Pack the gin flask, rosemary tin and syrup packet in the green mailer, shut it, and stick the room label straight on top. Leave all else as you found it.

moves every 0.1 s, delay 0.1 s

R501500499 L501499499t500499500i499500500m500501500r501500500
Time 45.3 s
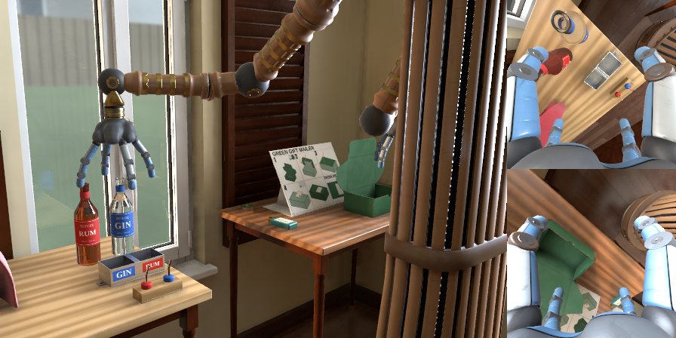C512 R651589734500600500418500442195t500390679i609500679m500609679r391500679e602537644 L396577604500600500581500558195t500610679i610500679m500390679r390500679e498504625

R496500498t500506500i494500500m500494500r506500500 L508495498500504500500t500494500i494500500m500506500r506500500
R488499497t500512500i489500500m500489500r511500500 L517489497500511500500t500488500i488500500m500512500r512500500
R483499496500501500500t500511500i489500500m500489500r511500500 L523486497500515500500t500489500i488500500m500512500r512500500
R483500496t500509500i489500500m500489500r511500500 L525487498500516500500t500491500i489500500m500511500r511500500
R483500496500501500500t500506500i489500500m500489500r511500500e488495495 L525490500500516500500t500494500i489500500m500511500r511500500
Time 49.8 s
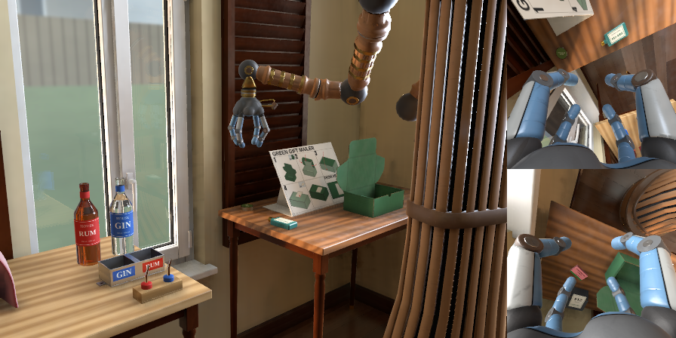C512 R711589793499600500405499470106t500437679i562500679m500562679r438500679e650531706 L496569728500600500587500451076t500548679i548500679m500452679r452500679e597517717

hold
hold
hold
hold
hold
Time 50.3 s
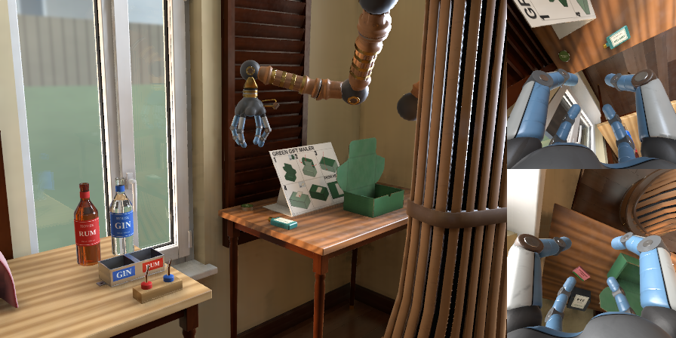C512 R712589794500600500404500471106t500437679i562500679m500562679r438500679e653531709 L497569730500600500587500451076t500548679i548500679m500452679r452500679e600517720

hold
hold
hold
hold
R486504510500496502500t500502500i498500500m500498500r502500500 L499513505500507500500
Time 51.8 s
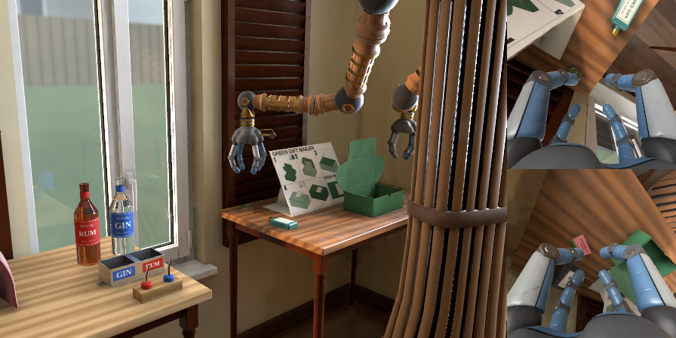C512 R681599824488599495419487443045t500468679i533500679m500533679r467500679e653523728 L495602748501600499545499411076t500548679i548500679m500452679r452500679e593525711

R467519516501490505500t500512499i487500499m500487499r513500499e503492518 L499530516501517501500
R469523510501490505500t500502499i496500498m500496498r504500498e505495515 L499530516501517501500
R470527504500490505500t500505498i491500496m500491496r509500496e507497513 L499530517501517500500
R471530498500490505500t500504500i496500500m500495500r505500500e508499509 L500529517501516500500
R474532493501490505500t500503501i498500501m500498501r502500501e508501506 L500529517501516501500
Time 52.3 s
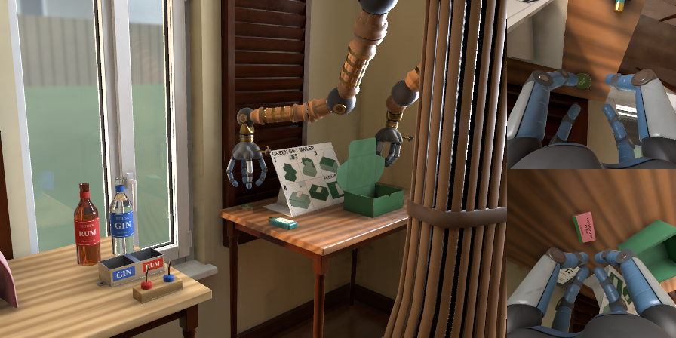C512 R663612831481598491432480429020t500480678i519500677m500519677r481500677e655519737 L495619757501600499514499401076t500548679i548500679m500452679r452500679e585525710

R479530490501492505500t500503501i499500502m500498502r502500502e507503503 L501527517502515501500
R484526488501493504500t500502499i497500498m500497498r503500498e507503503 L501522514502513501500
R489523489501495503500t500506497i490500495m500490495r510500495 L501512508501508501500
R492520491500497502500t500500501i499500500m500499500r501500500
R497518494500498501500t500499501m500502502r498500502
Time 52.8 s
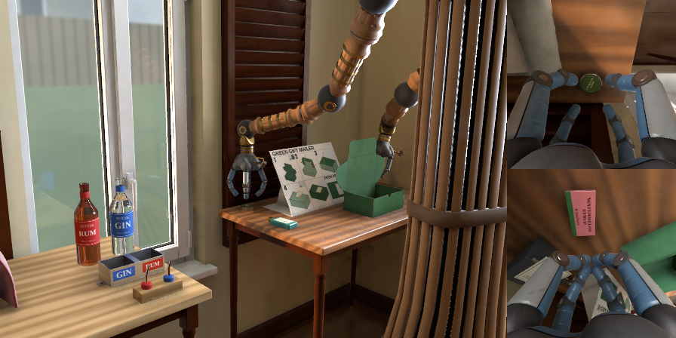C512 R653628827476596488444476421007t500486677i513500676m500513676r487500676e659521738 L495631765501600499492499400076t500548679i548500679m500452679r452500679e576523710

R500516498
R501509499
R501502499
hold
hold
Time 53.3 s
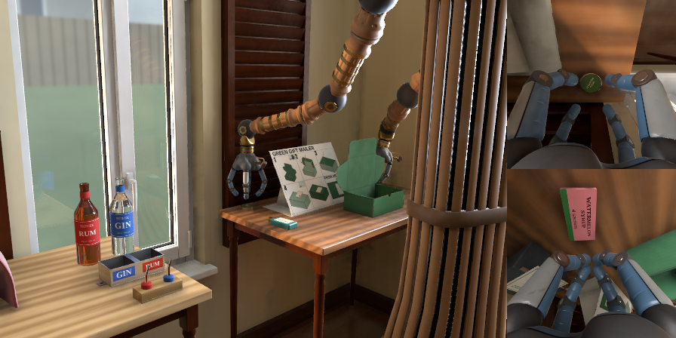C512 R652634826475596488445476420012t500484678i516500678m500516679r484500679e662521739 L495631765500600500492500400076t500548679i548500679m500452679r452500679e576523710

hold
hold
hold
L502498500
hold
hold
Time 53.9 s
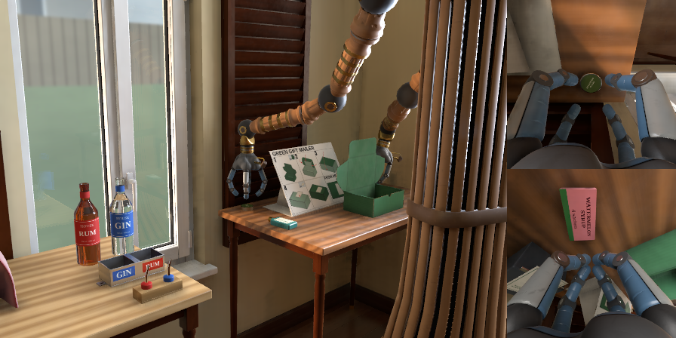C512 R652634826475596488445476420012t500484678i516500678m500516679r484500679e662522739 L495631765500600500492500400076t500548679i548500679m500452679r452500679e577523710

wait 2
Le492503494
Le490506489
Le490506489
L501499498e490505490
Le489505490
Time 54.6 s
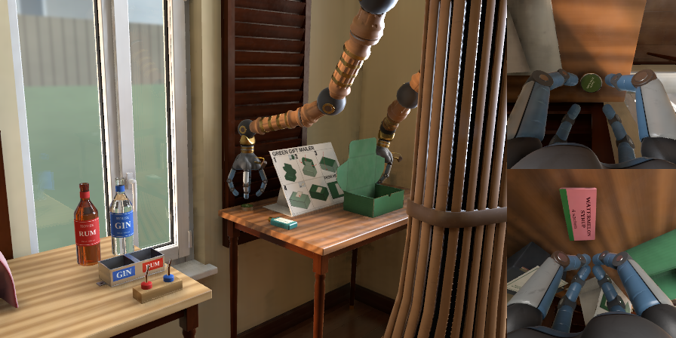C512 R652634826475596488445476420012t500484678i516500678m500516679r484500679e662522739 L495631765500600499492499400076t500548679i548500679m500452679r452500679e575526706

L501499499e489504490
Le489503491
Le489502492
Le490502492
Le489502492
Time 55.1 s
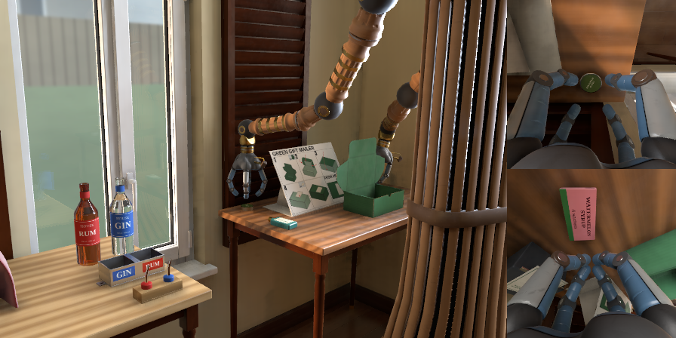C512 R652634826475596488445476420012t500484678i516500678m500516679r484500679e662522739 L495631765500600499492499400076t500548679i548500679m500452679r452500679e571530699

Le489501493
Le489500494
Le489500494
Le489500494
hold
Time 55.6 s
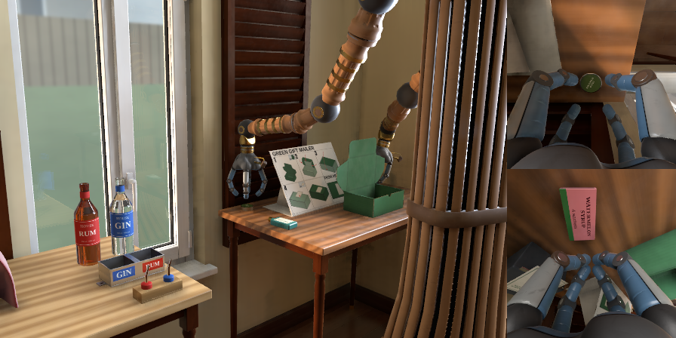C512 R652634826475596488445476420012t500484678i516500678m500516679r484500679e662522739 L495631765500600500492500400076t500548679i548500679m500452679r452500679e567532694

Le493497499
hold
hold
hold
hold
R502498499e509504502
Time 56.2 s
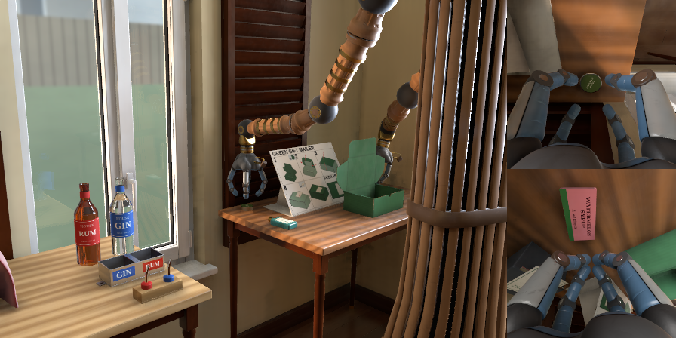C512 R652634826475596488445476420012t500484678i516500678m500516679r484500679e662522739 L495631765500600500492500400076t500548679i548500679m500452679r452500679e565532692

Re514508500
R502500498e515509500
Re515507501
Re515506502
Re515505503 L501499499
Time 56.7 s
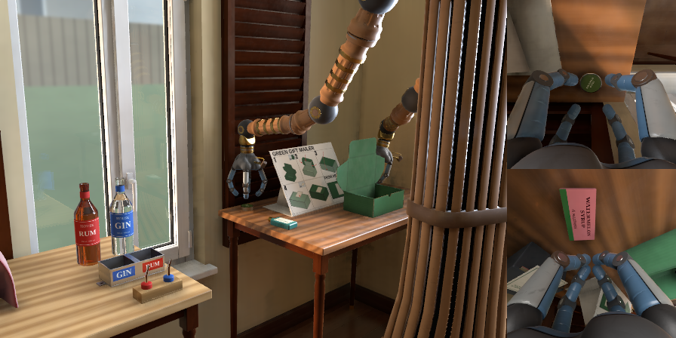C512 R652633826476596488445476420012t500484678i516500678m500516679r484500679e667526737 L495631765500600500492500400076t500548679i548500679m500452679r452500679e565533692

Re515505503
Re514505503
Re513504504
Re514503504
Re513502505
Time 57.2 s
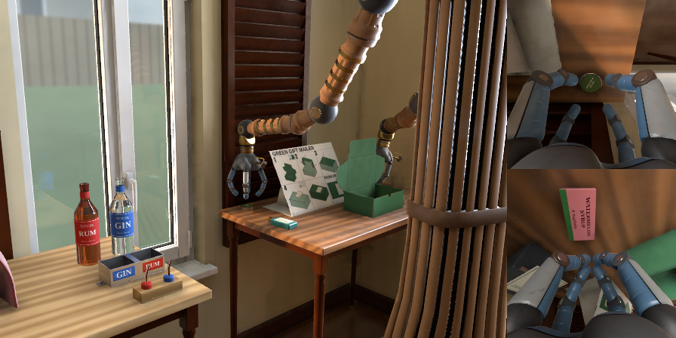C512 R652633826476596488445476420012t500484678i516500678m500516679r484500679e675530735 L495631765500600500492500400076t500548679i548500679m500452679r452500679e565533692

Re513501505
Re512501506
Re512501506
Re512501506
hold
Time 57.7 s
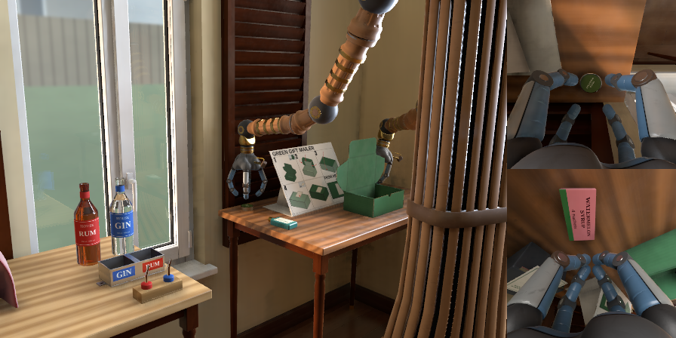C512 R652633826476596488445476420012t500484678i516500678m500516679r484500679e682533735 L495631765500600500492500400076t500548679i548500679m500452679r452500679e565532692

hold
hold
R500511498 L501512499
R500522497 L500524500
R500523498 L500526500
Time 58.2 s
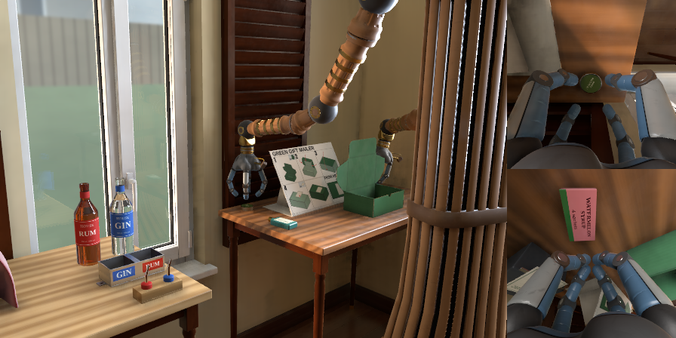C512 R652635826475596488445476420012t500484678i516500678m500516679r484500679e684533736 L495633765500600500492500400076t500548679i548500679m500452679r452500679e564532692

R501519500 L500521500
R504514500 L501518499
R508507502 L502515499
R513503504 L502507499
R516501506
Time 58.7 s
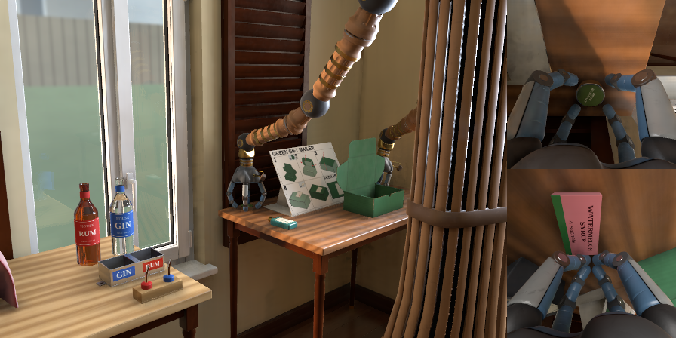C512 R653645826475596488445476420012t500484678i516500678m500516679r484500679e685529742 L494646765501600500492500400076t500548679i548500679m500452679r452500679e558527697

R516499507t500499501 L502499498
R515497506
R512493504t500498501
R508487502
R504478500
